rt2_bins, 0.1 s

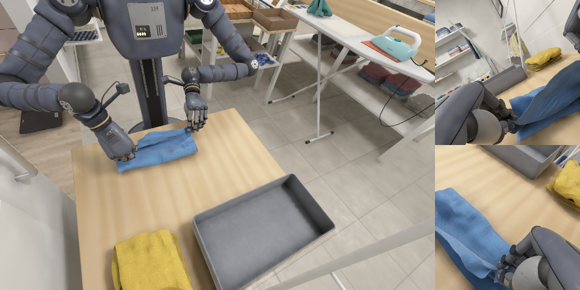R 484 -175 848, -31 22 -92, 93 25 -26, 0, tips 16 37 123, 22 49 125, 4 45 124, -12 47 122, -27 49 110. L 451 34 838, 54 -25 -80, -82 7 -58, 0, tips 14 -46 123, 22 -51 126, 4 -49 126, -12 -47 122, -28 -49 109. Base. Camera 929 -160 1389, -52 36 -77, 44 89 12

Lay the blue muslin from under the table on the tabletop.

0 128 128 128 128 128 128 255 128 128 128 128 128 128 128 128 128 128 128 128 128 128 128 128 128 128 128 128 128 255 128 128 128 128 128 128 128 128 128 128 128 128 128 128 128 128 128 128
